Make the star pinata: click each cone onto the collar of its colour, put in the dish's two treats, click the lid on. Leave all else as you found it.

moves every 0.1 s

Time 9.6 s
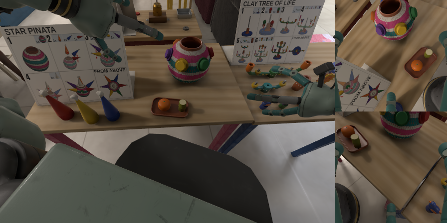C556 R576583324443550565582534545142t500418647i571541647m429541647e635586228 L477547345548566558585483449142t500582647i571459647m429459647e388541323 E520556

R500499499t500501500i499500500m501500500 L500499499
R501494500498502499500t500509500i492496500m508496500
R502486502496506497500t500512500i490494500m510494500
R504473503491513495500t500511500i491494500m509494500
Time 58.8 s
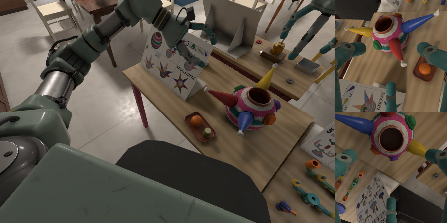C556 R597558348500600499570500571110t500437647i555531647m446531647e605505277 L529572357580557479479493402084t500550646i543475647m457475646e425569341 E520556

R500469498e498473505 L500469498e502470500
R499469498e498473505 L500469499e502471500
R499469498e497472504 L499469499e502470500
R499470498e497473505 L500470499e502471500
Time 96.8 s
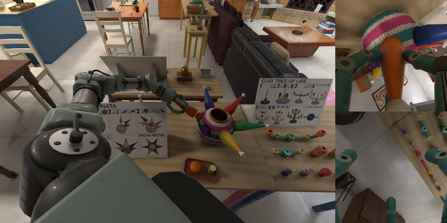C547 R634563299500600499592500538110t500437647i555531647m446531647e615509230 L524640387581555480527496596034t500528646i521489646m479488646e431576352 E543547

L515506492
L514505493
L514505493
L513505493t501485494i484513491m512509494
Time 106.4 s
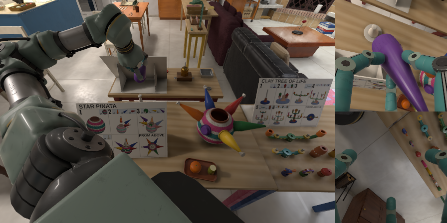C547 R634563299500600499592500538110t500437647i555531647m446531647e615509231 L473582387514589544566459562034t500527646i517490644m475485646e399546336 E543547

L582515478481524466500
L578522474485521464500t499486494i501499501m513517492
L568528470490517466500
L558532466496514470500
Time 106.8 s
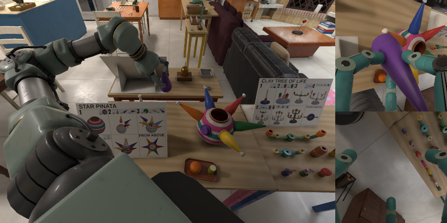C547 R634563299500600499592500538110t500437647i555531647m446531647e615509230 L497589379551583523564445555034t500527646i518490645m475485646e402553339 E543547

L548534463500512473500
L537535462505509478500
L527534462508507482500
L519533461510506486500
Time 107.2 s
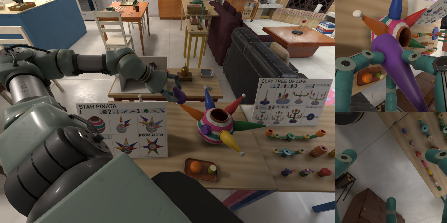C547 R634563299500600499592500538110t500437647i555531647m446531647e615509231 L509600369570568521555430546034t500526646i518490645m475485646e401549337 E543547

L515531461511506488500
L511524467509505491500t499490497i502499501m509512495
L507516476506503494500t499490497
L503509484504502497500i495503497m511511495
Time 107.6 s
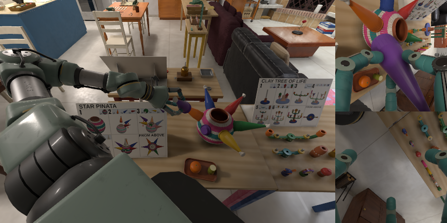C547 R634563299500600499592500538110t500437647i555531647m446531647e615509231 L512607361577560524550421537036t500527646i519489646m475485646e400551337 E543547

L501507488503501498500t500493497i498501498m507507497
L501506490503500499500
L501506491503500499500t500492497i502499500m507510496
L501505491503500499500t500490497i499500500m509512496
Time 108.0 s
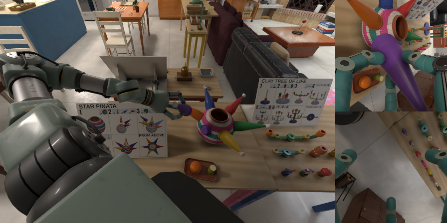C547 R634563299500600499592500538110t500437647i555531647m446531647e615509231 L513609358578558525549420535035t500527646i518490644m475484646e401552337 E543547

L501505491503500499500t500489496i495503498m511512495
L503505490503501499500t500488496i493504497m513513494
Re499501504 L504505489503502499500t500487495i493504497m514515493e502518500
L504505489503501499500t500490497i499500500m510512495e499523498
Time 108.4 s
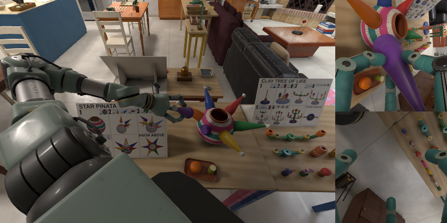C547 R634563299500600499592500538110t500437647i555531647m446531647e615509231 L514611356578556526548418532032t500526646i515491643m475485646e401555337 E543547

L500505491503500499500t500490496i501500500m510513495e496525494
L497506493504499499500e493529490
L496506494504499499500e491530488
L497505493504499499500e493531488
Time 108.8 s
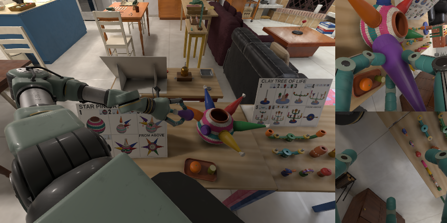C547 R634563299500600499592500538110t500437647i555531647m446531647e615509231 L514613354579555528547417529033t500526646i516491643m475485646e400563335 E543547

L498504492503500499500e494531487
L499505492503500499500e496532487
L499505492503500499500e496531486
L500505492503500499500e499531487
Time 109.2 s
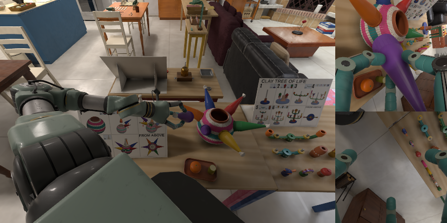C547 R634563299500600499592500538110t500437647i555531647m446531647e615509231 L514615352580553530546415526033t500526646i516491643m475485646e398572331 E543547

L500505491503500499500e498531486
L502509488505500498500i500499500e500550475
L505516483508500497500e505580454
L507524478511500497500e515606430
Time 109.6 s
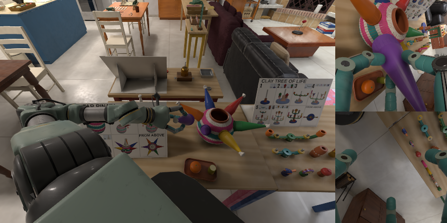C547 R634563299500600499592500538110t500437647i555531647m446531647e615509231 L515619349581549532545413521033t500526646i516490643m475485646e397585324 E543547

L509528475512500497500e526613411
L512532474514500497500e537605401
L519537478515500496500e548591400
L525542483515500496500e554573411
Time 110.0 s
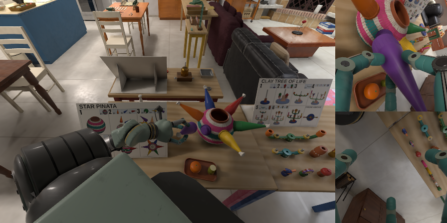C547 R634563299500600500592500538110t500437647i555531647m446531647e615509231 L519629343582541539541409509033t500526646i516490643m475485646e406618297 E543547

L528538493512500497500t499489496i498501500m512515494e552553436
L525529500t499487495i497502499m513516492e545536462
L518517503t499490496i501500500m510513494e531520482
L509508503502500500500
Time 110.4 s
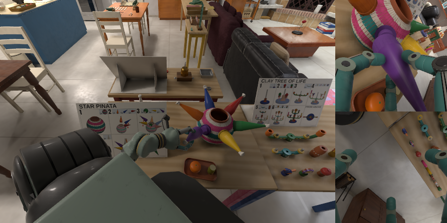C547 R634563299500600499592500538110t500437647i555531647m446531647e615509232 L526637343583536542539408501033t500526646i516490643m475485646e419631281 E543547

hold
Lt499489496i499500500m511514494
Lt500487495i494504498m514514493
L500498499t500486495i492505497m515515492
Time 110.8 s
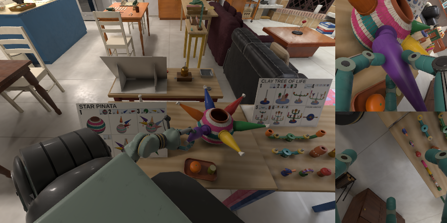C547 R634563299500600500592500538110t500437647i555531647m446531647e615509231 L527638343583536542539408501033t500526646i515491643m475485646e420632280 E543547

Lt499486494i495503497m515516491
Lt499490496i502499500m510513494e506504497
Li502499501m510513495
Le508505494
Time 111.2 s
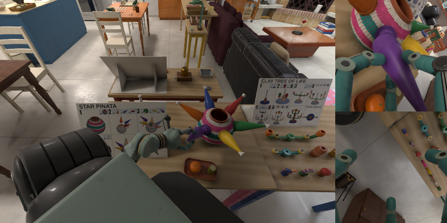C547 R634563299500600499592500538110t500437647i555531647m446531647e615509231 L527638343583536542539408501033t500526646i516490643m475485646e421633279 E543547

Lt499488495i498501499m513515493
Lt500486495i492505496m515515492
Lt499490497i500501500m510513495
Lt499489496i499501500m512514494
